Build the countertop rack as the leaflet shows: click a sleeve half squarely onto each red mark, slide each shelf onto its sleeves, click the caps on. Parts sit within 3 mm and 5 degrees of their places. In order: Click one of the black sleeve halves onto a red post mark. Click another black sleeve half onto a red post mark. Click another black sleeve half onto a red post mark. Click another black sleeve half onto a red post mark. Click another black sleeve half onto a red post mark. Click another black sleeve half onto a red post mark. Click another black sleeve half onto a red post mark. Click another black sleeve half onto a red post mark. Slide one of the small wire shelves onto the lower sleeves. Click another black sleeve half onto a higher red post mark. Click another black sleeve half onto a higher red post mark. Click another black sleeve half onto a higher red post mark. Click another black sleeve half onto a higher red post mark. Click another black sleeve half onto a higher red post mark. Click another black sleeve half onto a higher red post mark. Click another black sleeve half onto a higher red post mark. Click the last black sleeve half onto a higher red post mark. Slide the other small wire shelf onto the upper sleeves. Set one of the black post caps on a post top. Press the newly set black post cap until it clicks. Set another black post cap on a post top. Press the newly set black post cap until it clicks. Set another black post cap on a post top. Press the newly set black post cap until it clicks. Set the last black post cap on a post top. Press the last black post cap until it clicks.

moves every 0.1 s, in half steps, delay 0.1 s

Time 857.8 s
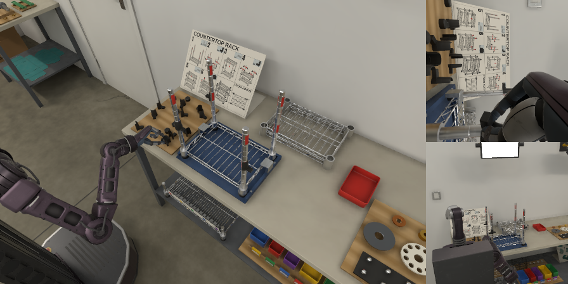C549 R441698423582557509519459589004t513527605i513549605m505538554r491535547l482535543e389715343

R577472419489508509500
R586472430483508511500e565422442
R596470442480510513500e570416464
R603468453480514513500e564422489
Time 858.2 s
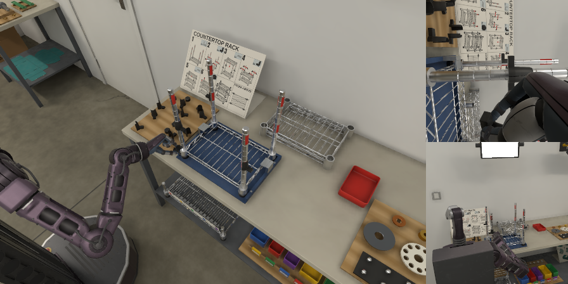C549 R457693407578562500526467591004t513527605i513549605m505538554r491535547l482535543e399703329

R604466466482518512500
R606462472483520511500
R607456474486522511500
R605452475486526511500
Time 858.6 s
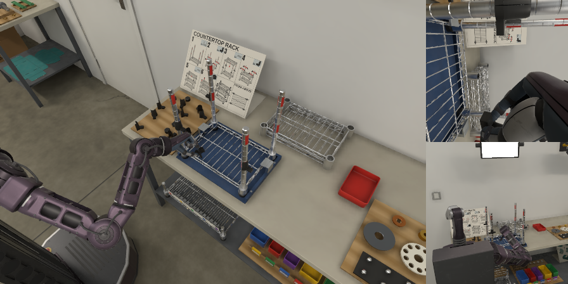C549 R481685398570568480542483589004t513527605i513549605m505538554r491535547l482535543e413687333

R601450473484528513500
R596450471483528511500
R580456472485526510500
R558466479488520508500
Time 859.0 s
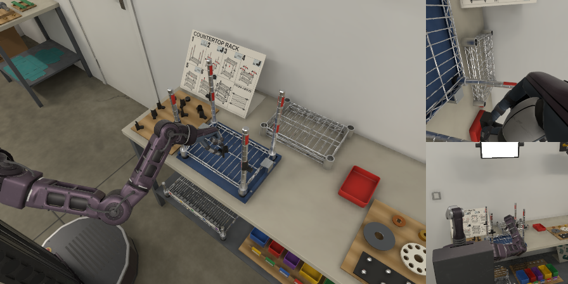C549 R498677392560571463557495582004t513527605i513549605m505538554r491535547l482535543e419678344

R531478489491512504500
hold
hold
hold
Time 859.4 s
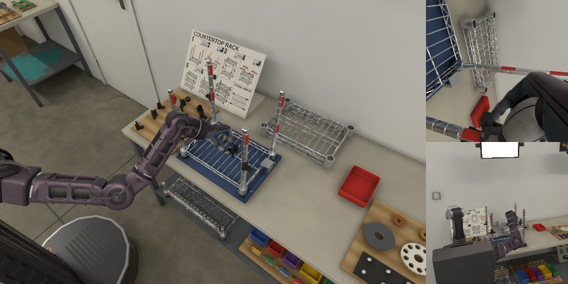C549 R504673390554571455563501578004t513527605i513549605m505538554r491535547l482535543e422671352

hold
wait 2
R497500502
hold
R498498501
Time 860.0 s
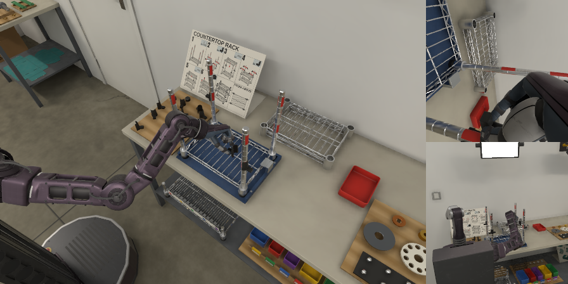C549 R504674390555571455563500578004t513527605i513549605m505538554r491535547l482535543e422671352

hold
hold
R502524496501500497500
R511548491500500496500
R520554483498500497500
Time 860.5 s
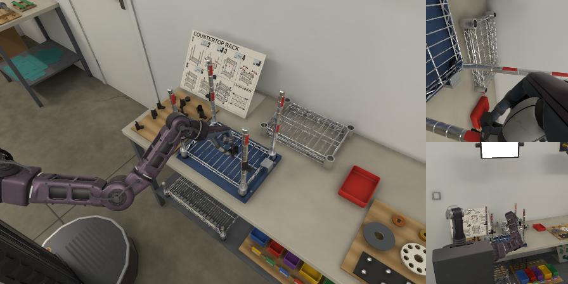C549 R505677390556570455563500578004t513527605i513549605m505538554r491535547l482535543e422672352

R522538479
R519520481
R515506486497500499500
R513498487497498502500
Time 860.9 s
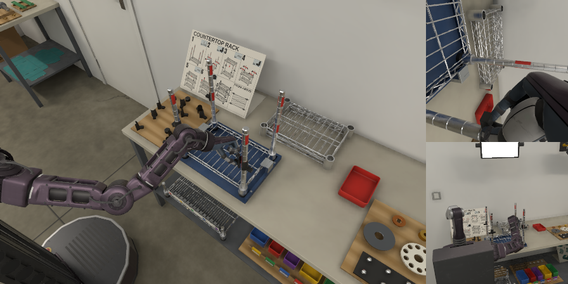C549 R509684386556569454563500578004t513527605i513549605m505538554r491535547l482535543e421674350

R511496488495498503500
R508498487495498503500
R508498487495500503500
R508498487495500503500
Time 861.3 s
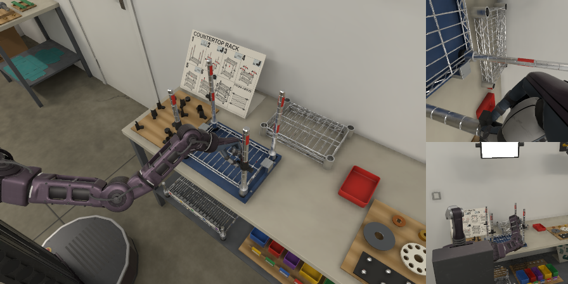C549 R512684385555569453562504579003t515527605i513549605m505538554r491535547l482535543e422672351

R512498485t498508497i501493498r500501500
R512498482
R513498480
Rt496508498
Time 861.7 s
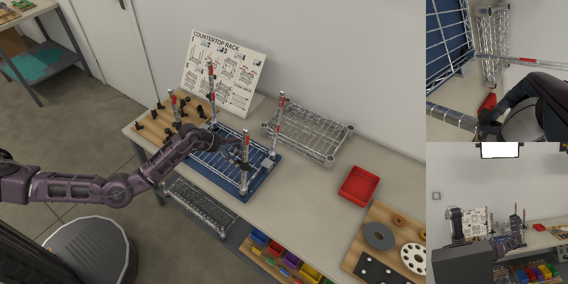C549 R513684384555569453561506579004t517527604i514549605m505538554r491536547l482535543e422670353

hold
hold
R504500488
R496500493502504496500t497508498
R492500498506504494500t497507498l500500501
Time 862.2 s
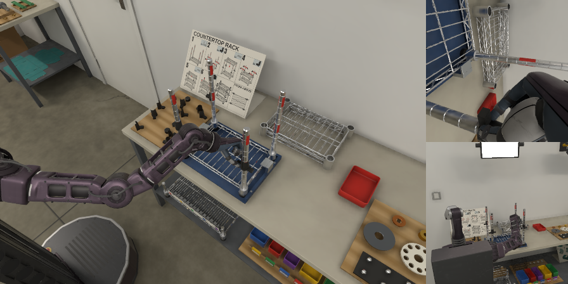C549 R512684384555569453561506579004t516527604i514549606m505538554r491536547l482535543e422670352

R489500502509504492500m500500501r500500501
R485500507t498505499
R480500510
R483498511t501504499i501492497
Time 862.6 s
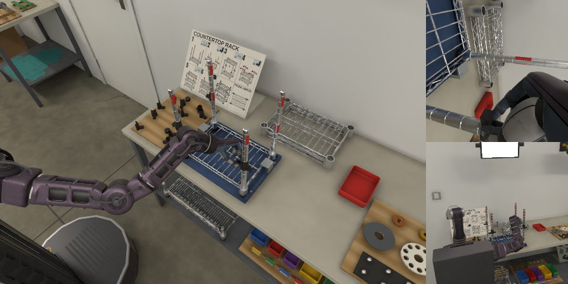C549 R511684384556569454563500578004t513528604i513551606m505538554r491536548l481535544e421673350

hold
Rt503506498r500499500
hold
hold
R477488520t502503499i501497499
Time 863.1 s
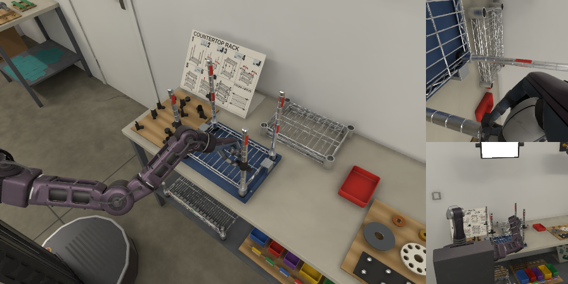C549 R510684385556569454563500578004t513527604i513550605m505538554r491535549l481535544e421674350

R462476537502498499500t499500500i500500501r500501500
R462456551506496498500t500498500i500502500
R474442555509494499500t499493500i499509500m500500502r500500502l500500501
R489428560512494500500m500499503r500499504l501498502
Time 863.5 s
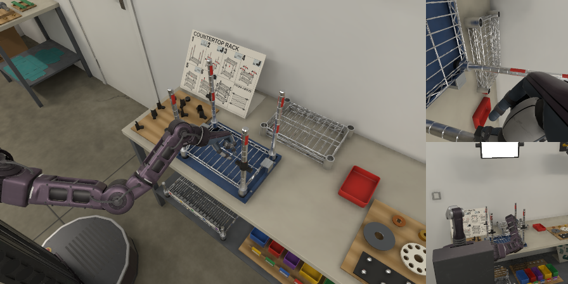C549 R505680392557569456562498578004t513527604i513550606m505538554r491536549l482535544e421675351

R494418564513492499500t500496500m500500503r500500503l500499502
R495410565513492499500m500498504r500500503l501498503
R491406563515490497500
R489404560516492499500m500499503l501499502
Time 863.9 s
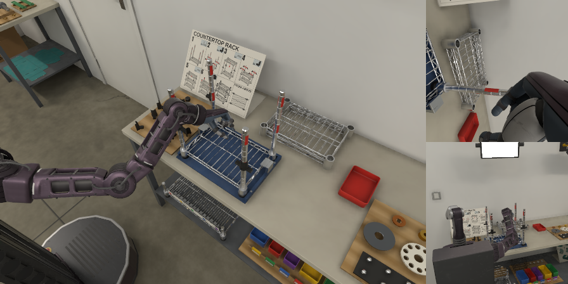C549 R504665404559572465558491581013t512521604i513557605m506537558r491535552l482533546e422667362

R486404556514492500500r500500501
R483404554513494499500l500500501
R479408549513496499500m500501501l500500501
R480422539512496500500r500499501
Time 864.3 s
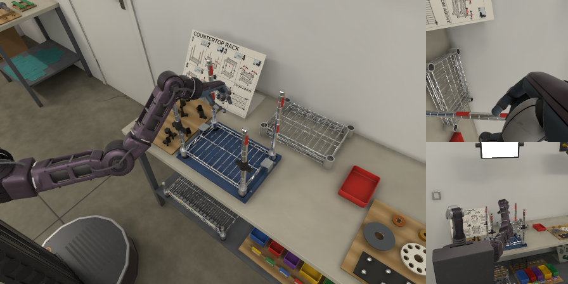C549 R502646416561575476554483583013t512521604i513558605m506536561r492535554l482532548e422654373

R485438529509496499500m500501501l500500501
R491464515
R494486506r500499501
hold
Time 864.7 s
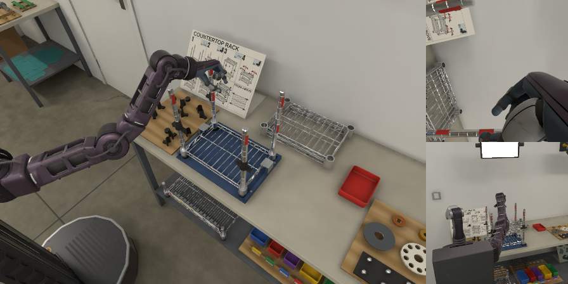C549 R499634423562577482552478583014t512521604i513558605m506537562r492534555l482532550e419644378

hold
hold
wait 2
R496498498
hold
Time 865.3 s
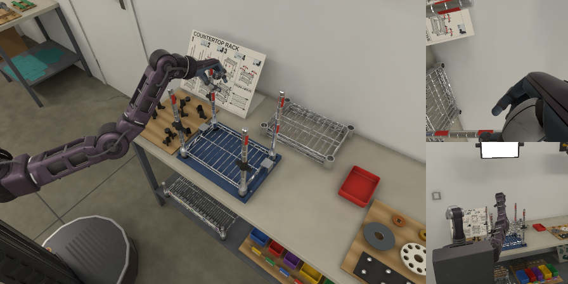C549 R499634423562576482552478583014t512521604i513558605m506537562r492533556l482532550e419644378

R496496498
hold
hold
hold
Re503496493
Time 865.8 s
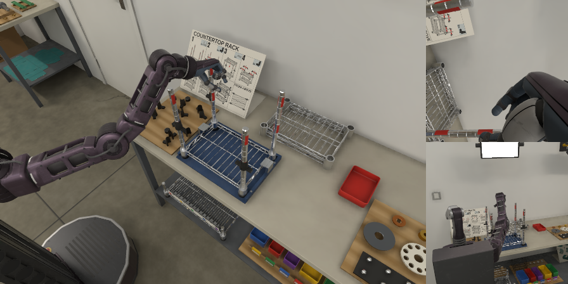C549 R499634423562576482552478583014t512521604i513558605m506537562r492533556l482532550e420644378

Re506490477
Re509484470
Re509482473
Re506480472
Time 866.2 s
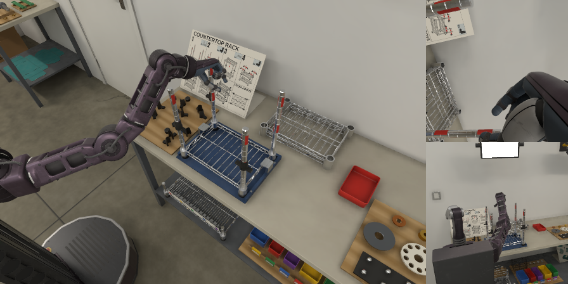C549 R499633423562576482552478583014t512521604i513558605m506537562r492533556l482532550e421643375

Re506476472
Re504476473
Re502478477
Re500476478
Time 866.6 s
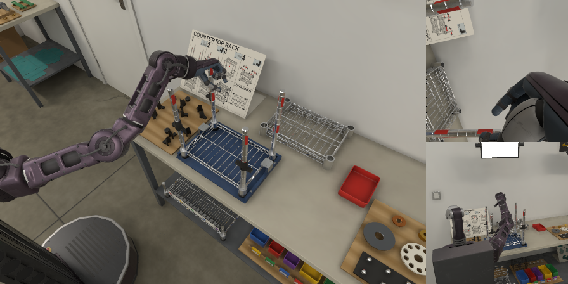C549 R499634423562576481552478583014t512521604i513558605m506537562r492533556l482532550e422638370

Re499474479
Re499474484
Re497476485
hold
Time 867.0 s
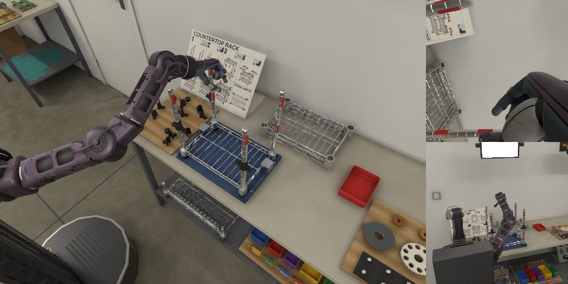C549 R499634422562576481552478583014t512521604i513558605m506537562r492533556l482532550e421633366

hold
hold
R495502503501500502500
R480512520505502508500
R461524542511506517500e496500512
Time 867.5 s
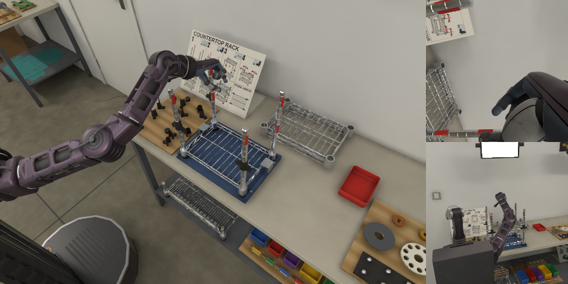C549 R499634423562577482552478583014t512521604i513558605m506537562r492533556l482532550e421632365

R441534564517508522500
R434542574518510529500
R429548577520512530500
R427550576520514530500
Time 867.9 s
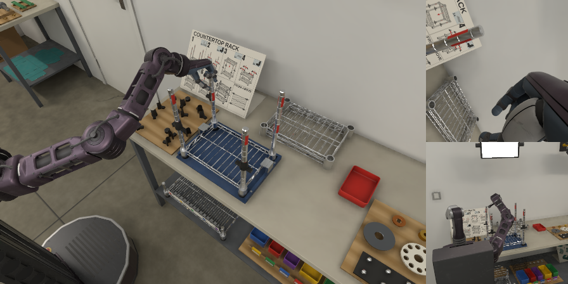C549 R489641434549586487559478577014t512521604i513558605m506537562r492533556l482532550e421632369

R426552574520514527500
R427556571520514527500
R428560568519516526500
R429564567518516524500e491526534
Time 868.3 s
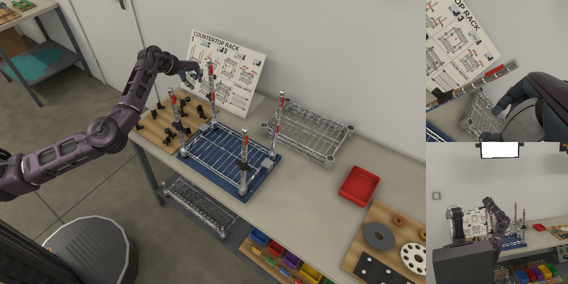C549 R474652449530595496571481568014t512521604i513558605m506537562r492533556l482532550e419637377

R430568565518518524500e490528528
R429570560518520524500e490524528
R427572557520522523500e491526523
R428576554520522520500e491532520
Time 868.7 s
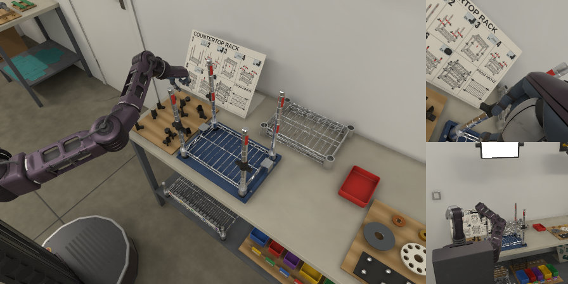C549 R460666463513599505581486557014t512521604i513558605m506537562r492533556l482532550e417642383

R426578551520522520500
R425580546519522519500
R423580543519522519500
R422580541518522517500e485534524
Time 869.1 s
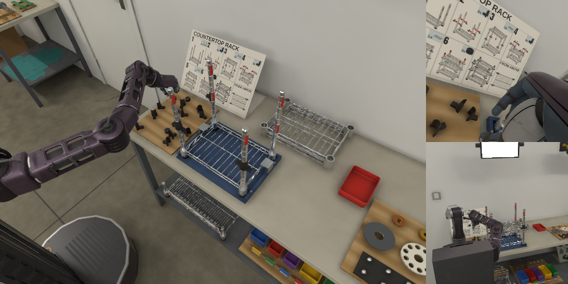C549 R443684474500598519591492540014t512521604i513558605m506537562r492533556l482532550e414652389

R421580537516522514500e482530531
R420580535515522512500
R419582533514522510500
R424578533513520508500
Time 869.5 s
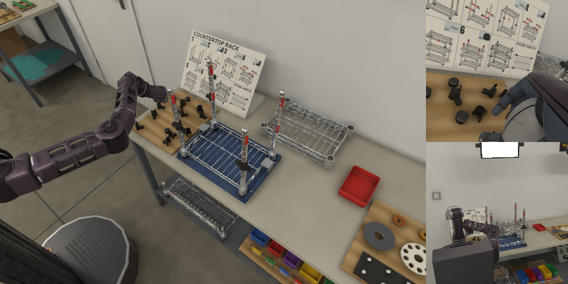C549 R430698481495596529596497527014t512521604i513558605m506537562r492533556l482532550e411658394

R434566526510516505500
R446554520509514503500
R469530511
hold
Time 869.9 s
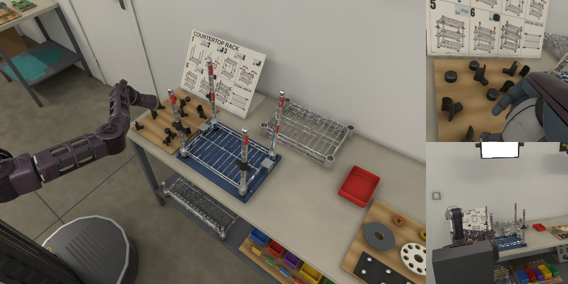C549 R417712487495593537599500515014t512521604i513558605m506537562r492533556l482532550e405667400

hold
hold
hold
R497526499
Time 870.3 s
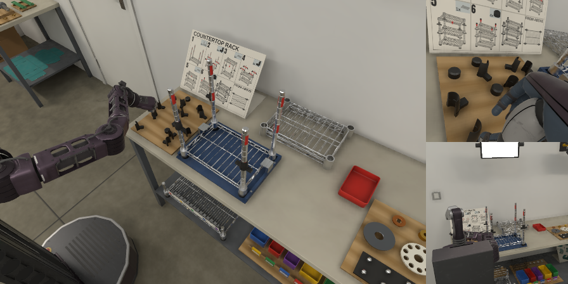C549 R415713488495593538599500514014t512521604i513558605m506537562r492533556l482532550e404668400

R499552498e491520501
R499564498498500501500
R497552499
R496540498
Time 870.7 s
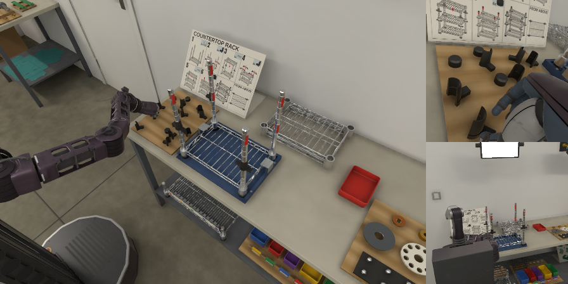C549 R415723488494593537599501514014t512521604i513558605m506537562r492533556l482532550e403671401

R497524499
hold
R498502501
hold
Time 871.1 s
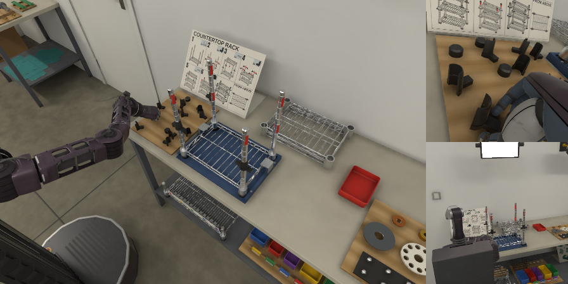C549 R415728487494593537599501514014t512521604i513558605m506537562r492533556l482532550e401674401

R497500499
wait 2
Rt500504500i500495500
hold
Rt500504500
Rt500504500i500493499
hold
